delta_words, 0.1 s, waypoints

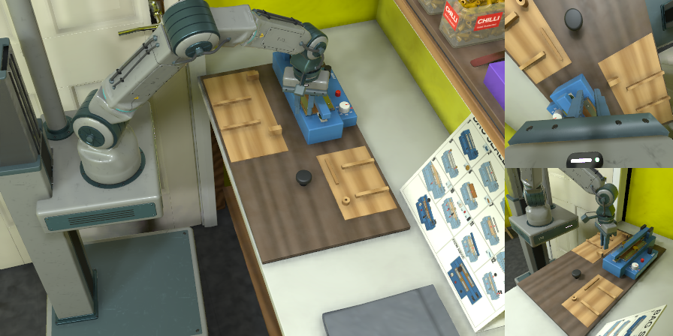R 129 1242 1265, 0 100 1, -99 0 16, 20. Camera 1383, 0 76 65, 100 0 0

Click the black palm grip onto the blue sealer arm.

R down 13 near 29 ccw 1
